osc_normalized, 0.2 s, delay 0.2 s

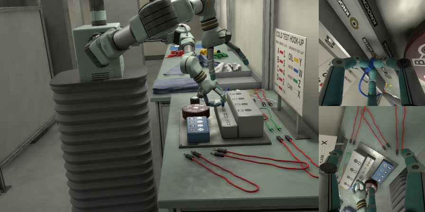R 475 -291 317, 26 -4 -97, -95 17 -26, 142, tips 0 -82 147, 71 41 147, -71 41 147. L 546 14 91, 60 -8 -79, -79 12 -61, 12, tips 0 13 132, 13 -8 132, -12 -5 132. Base. Camera 182 -1459 561, 4 95 -29, 99 -7 -8

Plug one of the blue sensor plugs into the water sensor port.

[0.000, 0.000, 0.000, 0.000, 0.000, 0.000, -1.00, 0.000, 0.000, 0.000, 0.000, 0.000, 0.000, 0.000, 0.000, 0.000, -0.012, -0.004, -0.007, 0.034, 0.168, 0.001, 1.00, 0.000, 0.000, 0.000, -0.007, 0.006, -0.006, 0.005, 0.007, -0.013, 0.000, 0.000, 0.000]
